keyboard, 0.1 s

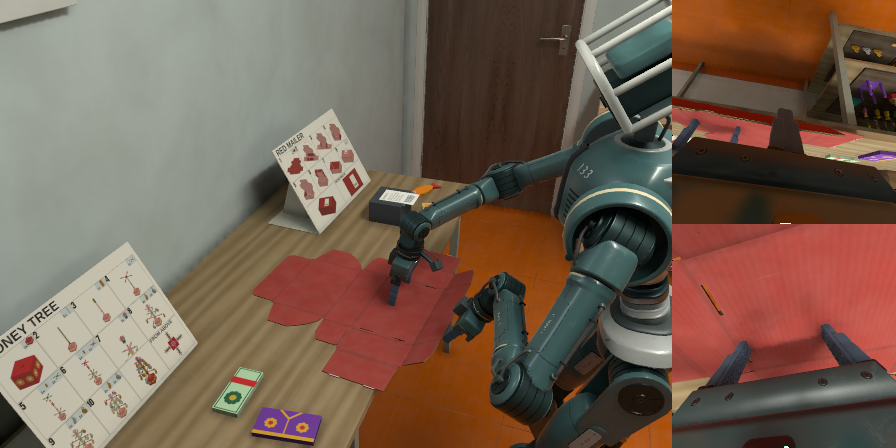R 140 967 1336, -16 98 8, -44 0 -90, 100. L 234 946 1116, -51 82 26, -46 0 -89, 0. Base. Camera 1763, -2 49 87, 100 3 0

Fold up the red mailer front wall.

L> a11 r8 w5
